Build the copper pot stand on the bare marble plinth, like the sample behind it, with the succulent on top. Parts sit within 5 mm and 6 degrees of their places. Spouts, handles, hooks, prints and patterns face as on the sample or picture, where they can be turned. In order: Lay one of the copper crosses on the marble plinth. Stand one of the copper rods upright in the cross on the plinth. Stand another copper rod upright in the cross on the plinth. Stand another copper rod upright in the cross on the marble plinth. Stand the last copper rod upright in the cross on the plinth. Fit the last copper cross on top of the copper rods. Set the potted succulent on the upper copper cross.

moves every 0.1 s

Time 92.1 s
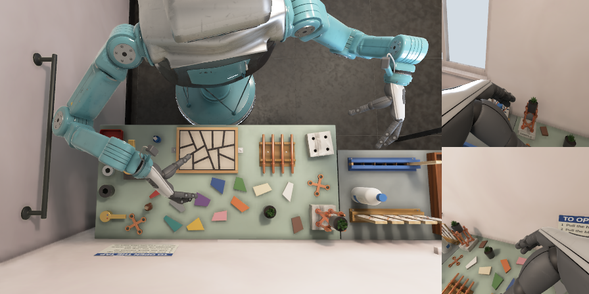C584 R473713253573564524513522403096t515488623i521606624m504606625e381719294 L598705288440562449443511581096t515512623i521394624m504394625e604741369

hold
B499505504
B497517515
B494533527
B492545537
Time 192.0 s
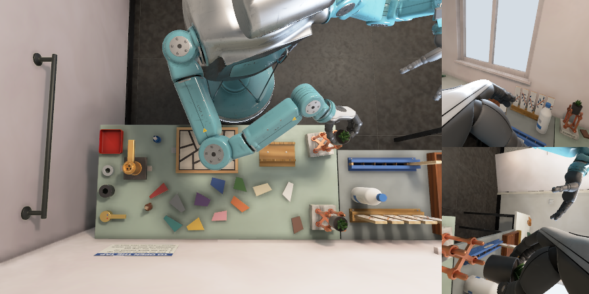C584 R589724286530571436591500542040t515518624i521573625m504573625e493707271 L639705321449562440430511570096t515512623i521394624m504394625e638743399

R503518504
R500510500
R500504500
hold
hold
hold
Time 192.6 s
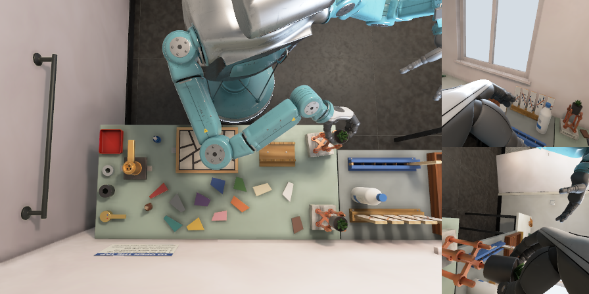C584 R589728286530571436590500543040t515518624i521573625m504573625e493710272 L639705321449562440430511570096t515512623i521394624m504394625e638743399

R499507500501500499500
R499514500
R499519500501501500500
R500519500
R500517500
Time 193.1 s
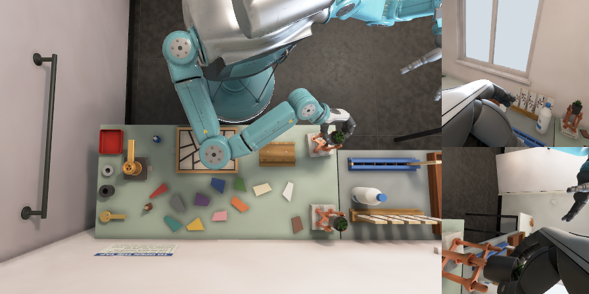C584 R589735286530571437591499542040t515518624i521573625m504573625e492715272 L639705321449561440430511570096t515512623i521394624m504394625e637743399

R499512500
R499506500
hold
hold
R500500500t500512499i499492499m500496499
Rt500504500i500497500m500499500
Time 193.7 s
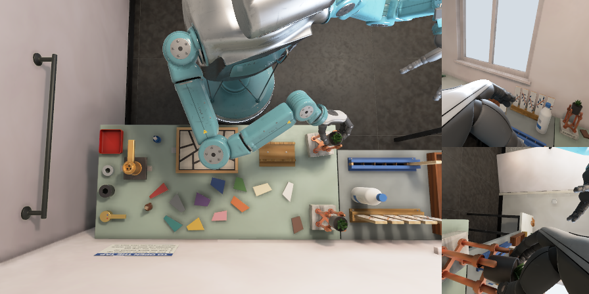C584 R589738286530571437591499542041t515518624i521573625m504573625e491717272 L639705321449562440430511570096t515512623i521394624m504394625e638743399

Rt500499500i500501500m500501500
Ri500501500m500501500
Rt500499500i500502500m500502500
Rt500498500i500502500m500503500
Rt500496500i500504500m500504500
Ri500504500m500504500
Rt500499500
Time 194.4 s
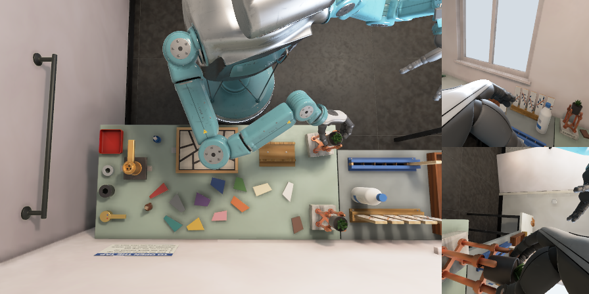C584 R589738286530571437591499542050t515513625i521578626m504579626e491717272 L639705321449561440430511570096t515512623i521394624m504394625e637743399

Ri500502500
hold
hold
R498494506t500496500i500505500m500505500
R495487511
R492481516
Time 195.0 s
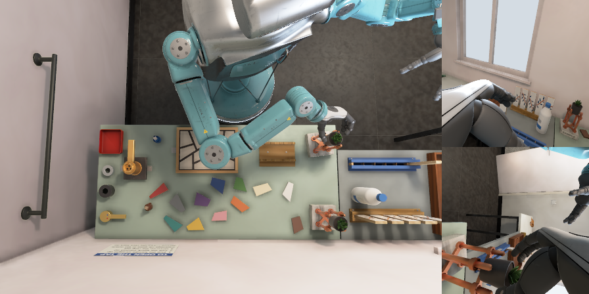C584 R587734289530571437591499542059t515510625i521584626m504584626e492716272 L639705321449561440430511570096t515512623i521394624m504394625e637743399

R490478520
R489471523
R489467523
R490465521
R491467518e511475501
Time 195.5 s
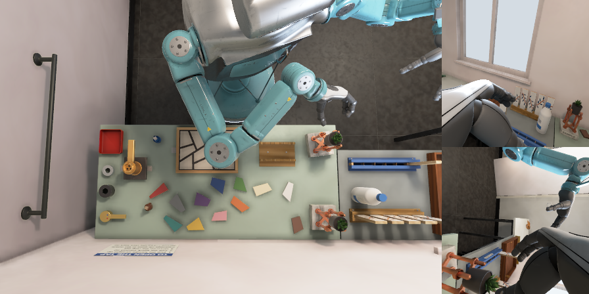C584 R582718301530571437591499542060t515509625i521584626m504585626e497708273 L639705321449561440430511570096t515512623i521394624m504394625e637743399

R493474514
R495482510
R498490505
hold
hold
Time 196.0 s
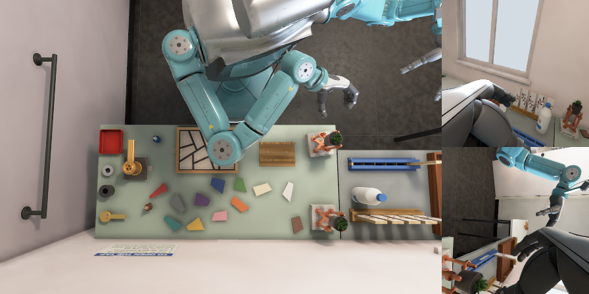C584 R580712304530571437591499542060t515509625i521584626m504585626e500701273 L639705321449561440430511570096t515512623i521394624m504394625e638743399

hold
hold
hold
hold
hold
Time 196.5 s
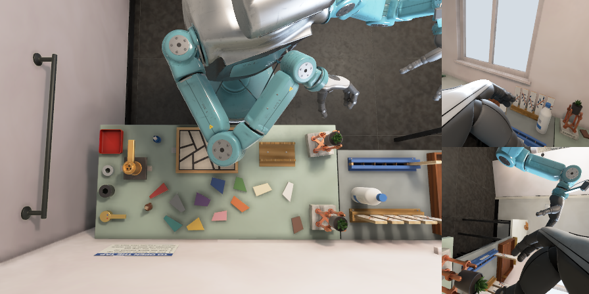C584 R580712304530571437591499542060t515509625i521584626m504585626e500701273 L639705321449561440430511570096t515512623i521394624m504394625e638743399

hold
hold
hold
hold
hold
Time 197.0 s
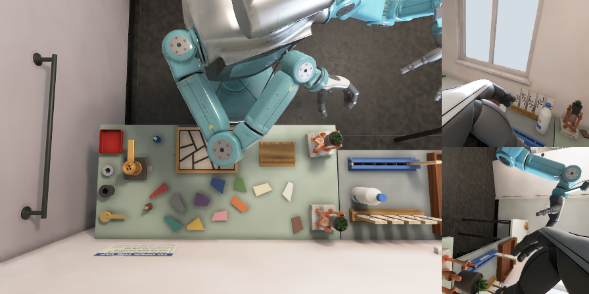C584 R580712304530571437591499542060t515509625i521584626m504585626e500701273 L639705321449562440430511570096t515512623i521394624m504394625e638743399

done
